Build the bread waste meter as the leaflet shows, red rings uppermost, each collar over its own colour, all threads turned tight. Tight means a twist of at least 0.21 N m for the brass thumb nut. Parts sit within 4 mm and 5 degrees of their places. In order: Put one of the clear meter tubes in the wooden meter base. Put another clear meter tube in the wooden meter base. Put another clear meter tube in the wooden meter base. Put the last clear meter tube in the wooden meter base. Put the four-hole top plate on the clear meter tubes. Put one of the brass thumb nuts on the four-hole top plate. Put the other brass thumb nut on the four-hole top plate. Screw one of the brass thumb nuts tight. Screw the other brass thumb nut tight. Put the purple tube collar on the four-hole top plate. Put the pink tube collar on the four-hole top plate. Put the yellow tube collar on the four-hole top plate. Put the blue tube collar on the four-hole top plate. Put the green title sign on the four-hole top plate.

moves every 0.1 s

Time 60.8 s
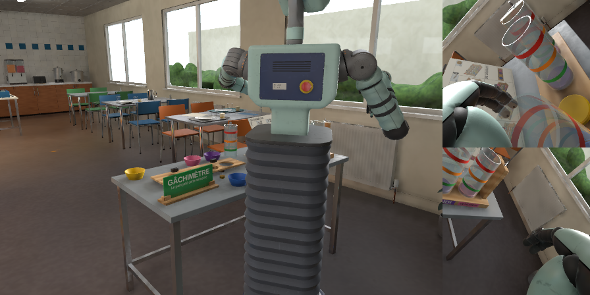C515 R681569650499600500529500596081t513477596i518602596m503602598e672570570 L583595717500600500453500412081t514513602i519415603m502416605e506525673

hold
L500498500
hold
hold
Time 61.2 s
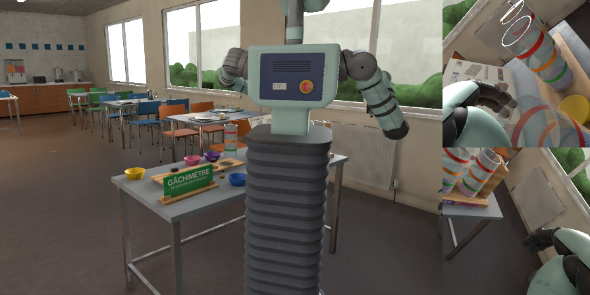C515 R681569650499600500529500596081t513477596i518602596m503602598e672570570 L583595718500600500453500412081t514513602i519415603m502416605e506525673

hold
L499499498
L499500498
L499501498
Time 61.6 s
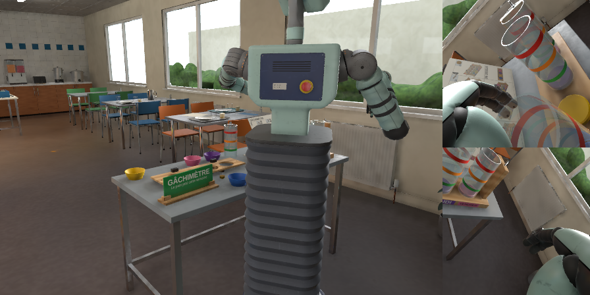C515 R681569650499600500529500596081t513477596i518602596m503602598e672570570 L583596717500600500453501412081t514513602i519415603m502416605e506525673

L499501499
L499501499
L500500499
L500501499
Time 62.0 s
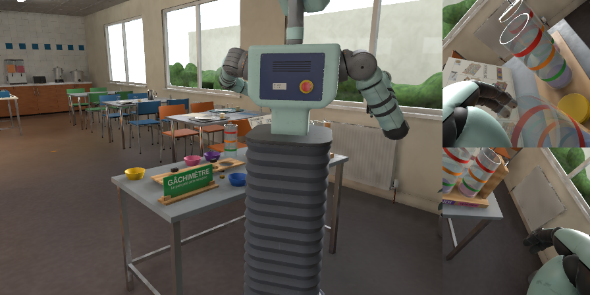C515 R681569650499600500529500596081t513477596i518602596m503602598e672570570 L583597717500600500453500412081t514513602i519415603m502416605e506526673

L499502498
L499503498
L499503499
L499502499
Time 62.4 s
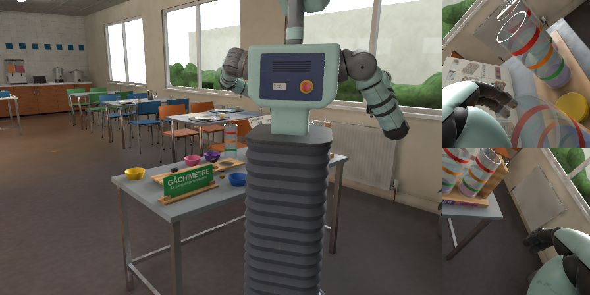C515 R681569650499600500529500596081t513477596i518602596m503602598e672570570 L583599717500600500452501412081t514513602i519415603m502416605e507528672

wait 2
Lt498488503i500512502m500512500
Lt499495501i500506501m500505500
Lt501500500i500499500m500499500
Lt500501500
Li500499500m500499500
